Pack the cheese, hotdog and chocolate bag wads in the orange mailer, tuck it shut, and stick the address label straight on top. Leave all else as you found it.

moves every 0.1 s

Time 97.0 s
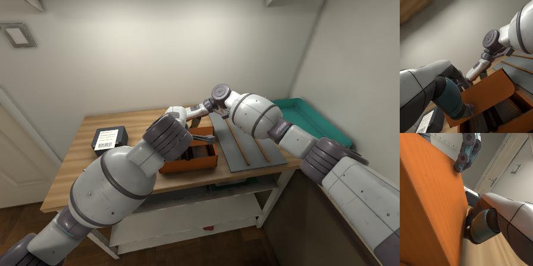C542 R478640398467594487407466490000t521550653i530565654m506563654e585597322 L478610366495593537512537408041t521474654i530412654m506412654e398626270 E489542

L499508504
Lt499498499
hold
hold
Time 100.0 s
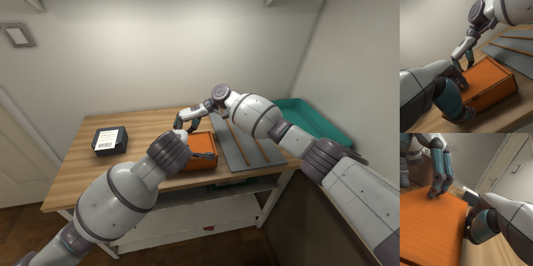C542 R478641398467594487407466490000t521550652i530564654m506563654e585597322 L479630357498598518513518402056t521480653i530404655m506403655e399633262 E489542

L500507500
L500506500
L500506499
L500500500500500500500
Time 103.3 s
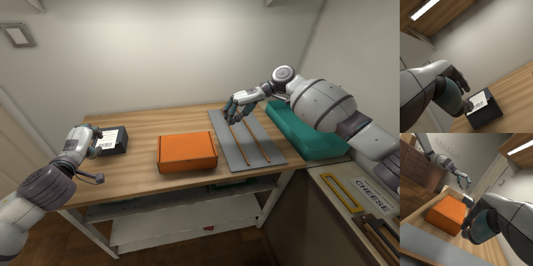C542 R531618397463593494408462487000t521550652i530564654m506563654e622587308 L402618362487574566514567427026t521465653i530419655m506418654e348608211 E489542

hold
hold
hold
L499511503
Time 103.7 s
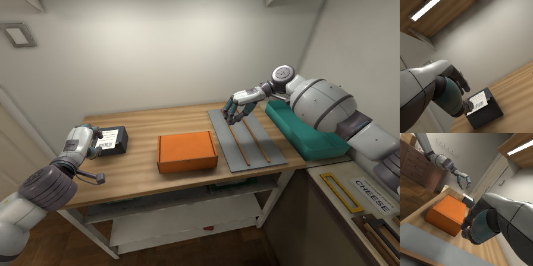C542 R531618397463593494408462487000t521550652i530564654m506563654e622587308 L402618362487574566514568428026t521465653i530419654m506418654e349608211 E489542

L499521507
L498529509m500501500
L497528510e509513501
L497522511e507509504
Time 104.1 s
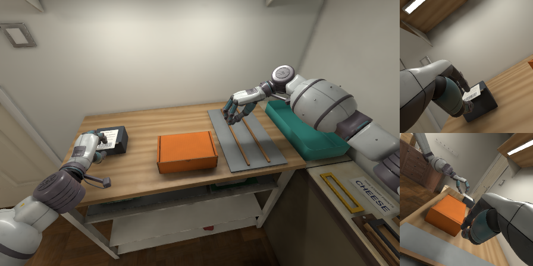C542 R531618397463593494408462487000t521550652i530564654m506563654e622587308 L401629366487574566514567427026t521465653i530419654m506419654e352613211 E489542

L497512513
L498505514
L498502513t500498500i500501500m500501500
L498498508t500495500i500505500m500505500
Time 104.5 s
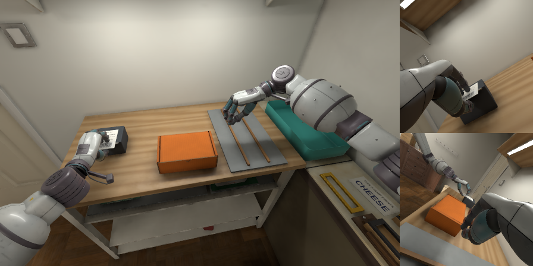C542 R531618397463593494408462487000t521550652i530564654m506563654e622587308 L400631371487574566514567428024t521464653i530419654m506420654e355616215 E489542

L499497503t500495500
L500496500t500495500i500505500m500505500
L501496499t500495500i500505500m500505500
L500496499t500495500i500505500m500505500
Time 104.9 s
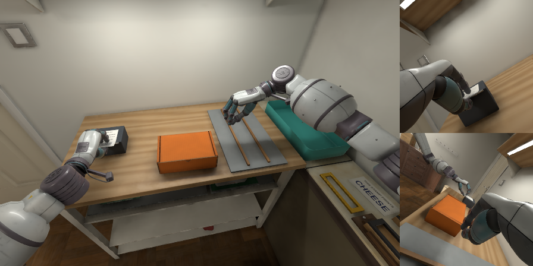C542 R531618397463593494408462487000t521550652i530564654m506563654e622587308 L400630372487574566514567427013t522459653i530425655m506425654e354615216 E489542

L500497500t500495500i500505500m500505500
L500497500t500495500i500505500m500505500
L500497500t500495500i500505500m500505500
L500496500t500495500i500505500m500505500
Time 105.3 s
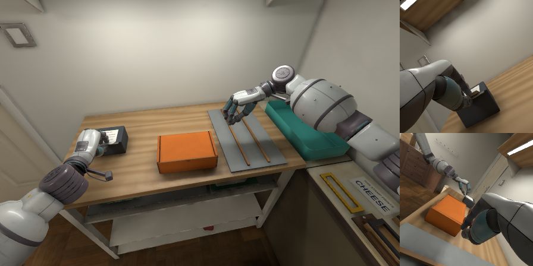C542 R531618397463593494408462487000t521550652i530564654m506563654e622587308 L400629371487574566514567428001t522453654i530431655m506432655e354615216 E489542

L500496500t500499499i500501499m500500499
Lt500496498i500503499m500501499
Lt500492497i500505498m500502499
Lt500491497m500503499
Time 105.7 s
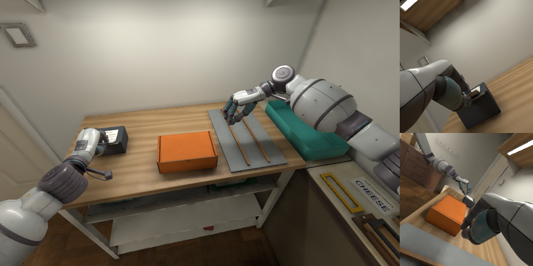C542 R531618397463593494408462487000t521550652i530564654m506563654e622587308 L400628371487574566514567428000t522451653i530433655m506432655e354614216 E489542

Li500506498
hold
Lm500503499
L500498499
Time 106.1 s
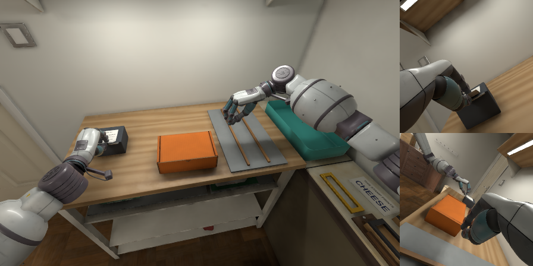C542 R531618397463593494408462487000t521550652i530564654m506563654e622587308 L400628371487574566514568428000t522451653i530433655m506433654e354614216 E489542

L500492499
L500486499
L500480498e492488503
L500478497t501493498i499505498m501503498e491486503
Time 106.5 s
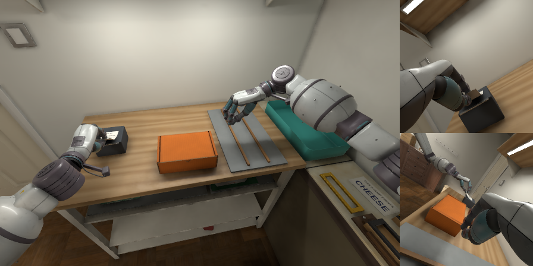C542 R531618397463593494408462487000t521550652i530564654m506563654e622587308 L400622371487574566514568428000t522450652i530434654m505433655e352612217 E489542

L501473495e490485503
L504469494e491486504
L510468494e494490507
L519472496501501500500e500497511
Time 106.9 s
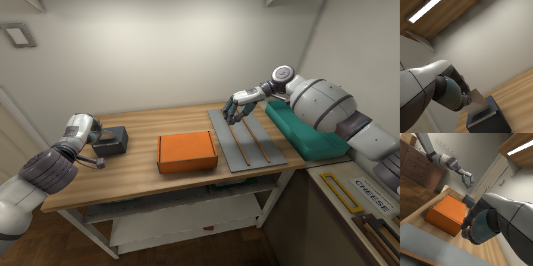C542 R531618397463593494408462487000t521550652i530564654m506563654e622587308 L403609369487574566514568428000t522450652i530434654m506433654e349607219 E489542

L530483498e509510516
L538492501502500500500e518520520
L544499502502500500500e523525522
L544501502502501500500e526525521
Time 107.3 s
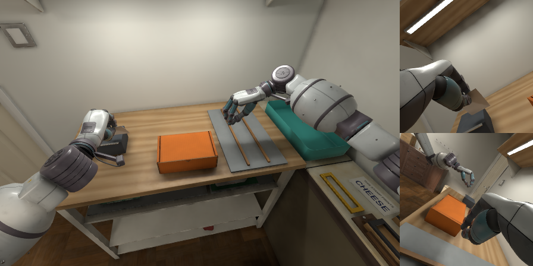C542 R531618397463593494408462487000t521550652i530564654m506563654e622587308 L419606369487572568513569429000t522450652i530434654m506433654e355613226 E489542

R500500500 L544502502502501500500e527524521
L544501502502501501500e528523521
L545502502502501501500e529522522
L544502502502501500500e530521521
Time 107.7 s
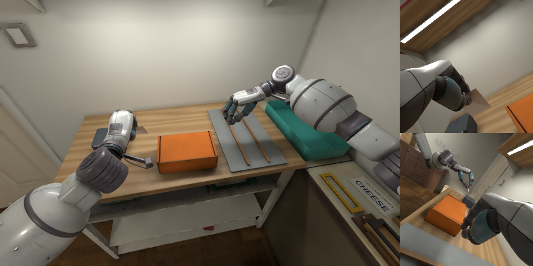C542 R531618397463593494408462487000t521550652i530564654m506563654e622587308 L437607370488570570512571431000t522450652i530434654m506433654e366623235 E489542

L544502502502501500500e531520520
L544501502502501500500e532519520
L544501502502501500500e533517520
L544501503502501500500e534516519
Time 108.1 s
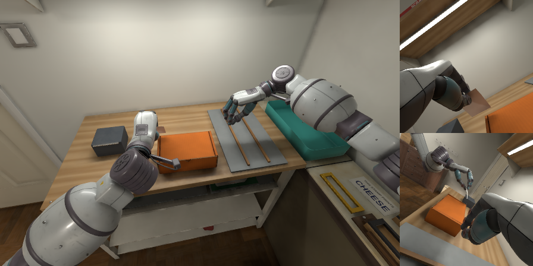C542 R531618397463593494408462487000t521550652i530564654m506563654e622587308 L456607371489568572511573433000t522450653i530434654m506433654e380631244 E489542

L544502502502501500500e534515518
L544502502502501501500e534514517
L543502502502501501500e535512516
L542501502502501500500e534510515
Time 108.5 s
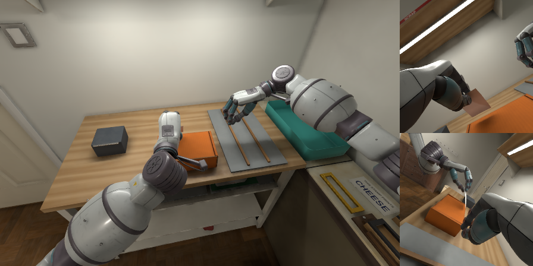C542 R531618397463593494408462487000t521550652i530564654m506563654e622587308 L472608372489566574510575434000t522450652i530433654m506433654e394637251 E489542

L533501501e527508511
L523501501501500500500e518505508
L511500501
hold
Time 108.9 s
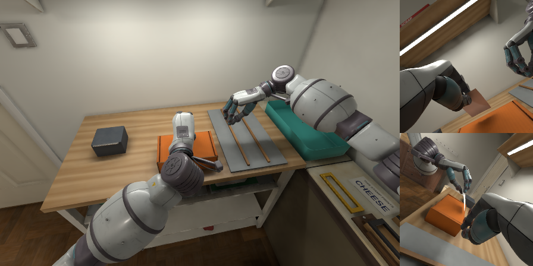C542 R531618397463593494408462487000t521550652i530564654m506563654e621587308 L482608373488565575510576436000t522450652i530433654m506433654e403639255 E489542

hold
hold
R489501497 L501508499
R477501493 L501515497500501499500
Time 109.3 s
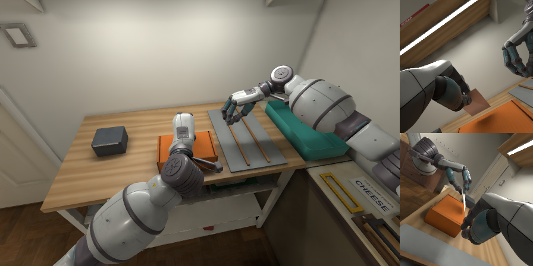C542 R530618396462593494408462487000t521550652i530564654m506563654e621587308 L482609373489565575510576436000t522450652i530433654m506433654e403639254 E489542

R463502489 L501518494
R456502488e489505506 L500515492
R451503486e487505507 L501514491
R452502486501499500500e485506507 L501514490
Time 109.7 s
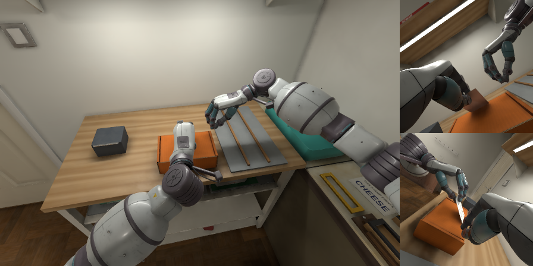C542 R510620391463593494408463487000t521550652i530564654m506563654e617590310 L483616369490565575510576436000t522450653i530433654m506433654e402642249 E489542

R455504486e484508507 L502514490
R458505488e484508507 L502514491
R463506490500500500500e485507506 L501515493
R468507492500500499500e485505506 L500512495
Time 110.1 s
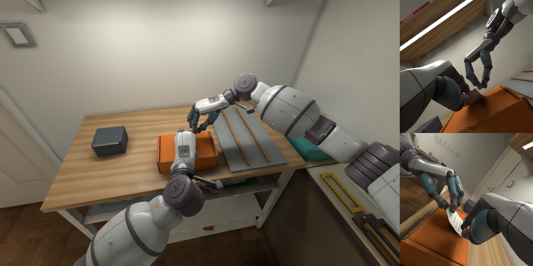C542 R493622386464593494408463486000t521550652i530564654m506563654e610593313 L483622366490565575510576436000t522450653i530433654m506433654e402644244 E489542

R471508492 L500507497
R471509492500500499500
R475508493501501499500
R479507494501500499500
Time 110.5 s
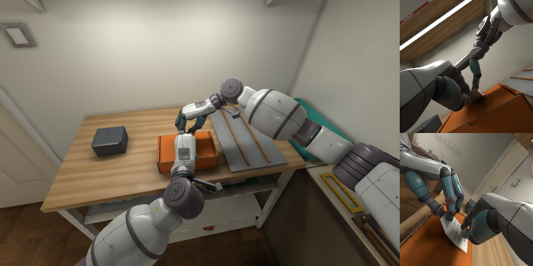C542 R482625383466594495407465486000t521550652i530564654m506563654e604595316 L484623365490565575510576436000t522450653i530433654m506433654e402644243 E489542

R489504497
R496501499500500500500
hold
hold
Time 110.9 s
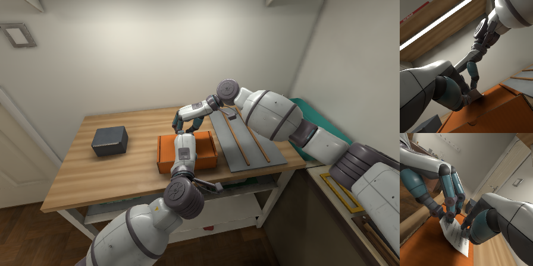C542 R480626383466594495407466486000t521550652i530564654m506563654e602596316 L484623365490565575510576436000t522450653i530433654m506433654e402644243 E489542

L502500500500498500500t501494499i500506498
L503500501500496500500
L504500501500496500500
R500500500 L503500500500497500500e508502504
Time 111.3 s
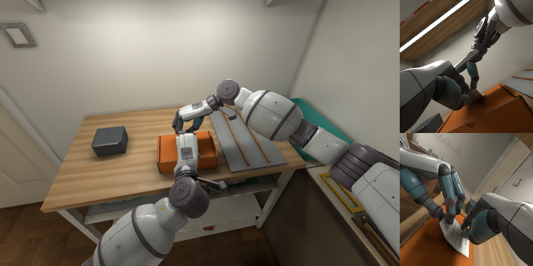C542 R480626382466594495407466486000t521550652i530564654m506563654e602596316 L484623365487565575513576436000t522450653i530434654m506433654e405645243 E489542

L502500500500498500500e504500503
hold
hold
hold
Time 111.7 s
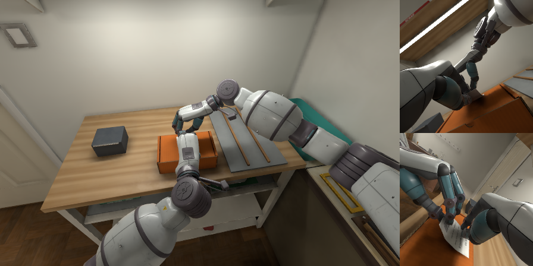C542 R480626383466594495407466486000t521550652i530564654m506563654e602596316 L485623365486565575513576436000t522450653i530434654m506433654e406646244 E489542

hold
R500502500
R500504500
R500505500
R500505500
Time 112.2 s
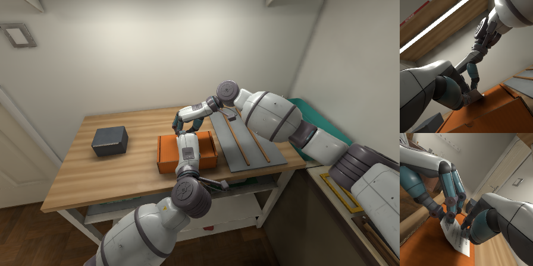C542 R480627382466594495407465486000t521550652i530564654m506563654e602596316 L485623365486565574513576436000t522450653i530434654m506433654e406646244 E489542

R500505500
R500506499t501505499i499496499m500499500
R500500500
Rt502510497i499491497m501497498
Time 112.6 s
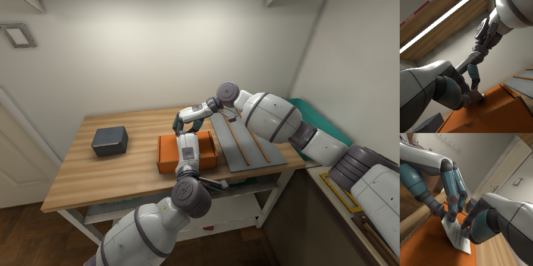C542 R480628382466594495407466486000t520551652i530565655m505563654e601597316 L485623365486565575513576436000t522450653i530434654m506433654e406646244 E489542

Rt503515494i499488495m501495497
hold
Rt502514495i500489496
Rt502513495i501490496m500497499
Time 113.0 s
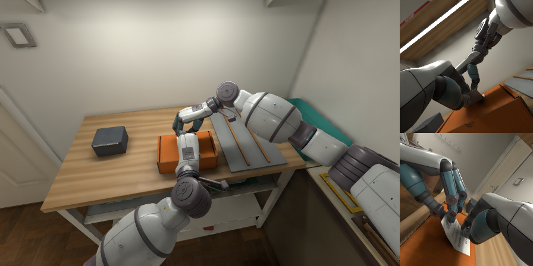C542 R480628382466594495407466486000t520552652i529564654m506562653e601597316 L485623365486565574513576436000t522450653i530434654m506433654e406646244 E489542

Rt502509496i501493497m500498499 Lt501495498i500505498m500502499
R501503500t501502499i500498499m500501501 Lt500498500i500502500m500501500
R502505500t500498500i500501500m500502501 Lt500501500i500499500m500499500
R503507500500501499500 L500501499
